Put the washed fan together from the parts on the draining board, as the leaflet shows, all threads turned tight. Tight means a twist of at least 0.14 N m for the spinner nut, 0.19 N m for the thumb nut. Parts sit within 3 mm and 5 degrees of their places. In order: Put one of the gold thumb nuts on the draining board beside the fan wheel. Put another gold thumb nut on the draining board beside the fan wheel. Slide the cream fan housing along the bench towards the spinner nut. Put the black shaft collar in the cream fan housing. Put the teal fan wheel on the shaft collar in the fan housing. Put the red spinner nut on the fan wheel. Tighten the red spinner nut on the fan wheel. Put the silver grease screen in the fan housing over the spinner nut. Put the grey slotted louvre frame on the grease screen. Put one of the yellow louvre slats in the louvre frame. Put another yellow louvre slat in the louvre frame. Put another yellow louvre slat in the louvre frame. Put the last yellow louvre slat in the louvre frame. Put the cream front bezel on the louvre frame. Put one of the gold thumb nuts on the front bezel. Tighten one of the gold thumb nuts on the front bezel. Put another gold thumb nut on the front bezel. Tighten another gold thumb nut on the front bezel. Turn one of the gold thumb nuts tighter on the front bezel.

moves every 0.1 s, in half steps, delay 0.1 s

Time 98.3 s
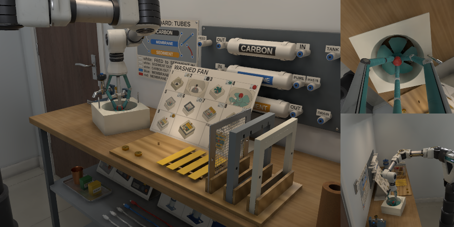C519 R444609591500600500591500459022t500483699i516509699m485509699e479509514

R498496498500644498500
R498496498500644500500
R498496498500644500500
R498496498500644500500e500500500
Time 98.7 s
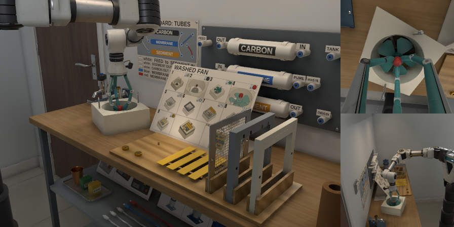C519 R445609592500600500531500405022t500483699i516509699m485509699e479509514

R498496498500642500500
R496494498500642500500
R496496498500644500500
R496496498500644500500
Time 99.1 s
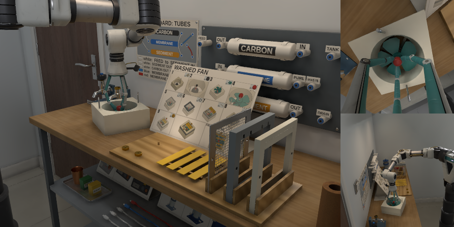C519 R445609592500600500451500413022t500484699i515509699m485509699e479509513

R496494498500644500500e500502500
R496494498500644500500
R496494498500644500500
R496494498500644500500e500502500
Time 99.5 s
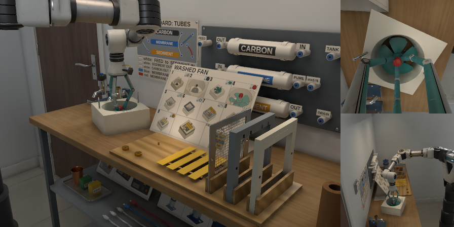C519 R445609591500600500402500478022t500484699i515509699m485509699e479510513

R496494498500644500500
R496494500500636500500
R496494500500598500500t500509497i487493495
Rt500510497
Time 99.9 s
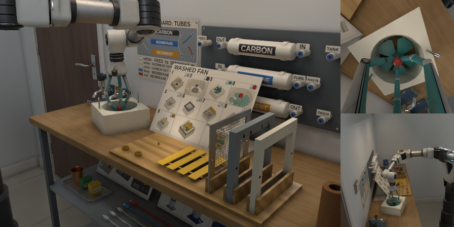C519 R445609591500600500417500555022t500484699i516509699m485509699e479510513

hold
Ri486493495
Rm513491495
hold
hold
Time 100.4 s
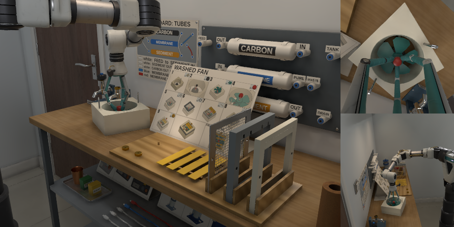C519 R445609591500600500425500567022t500484699i516509699m485509699e479510513

hold
R496492500
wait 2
Rt500505499i493497498m507496498
Rt500501500i500500501m500501500
Rt500499500i501500500m499501500
Rt500499499i501501499m498501499
Rt500499499i501501499m498501500
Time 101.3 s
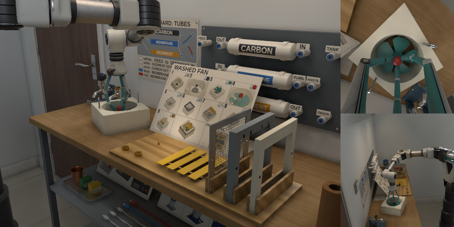C519 R445608591500600500425500567025t500481700i517509700m484510699e479510513

Rt500498500i502502500m498501500
Rt500492500i506503500m494503500
Ri505503500m495503500
hold
Rt500499500
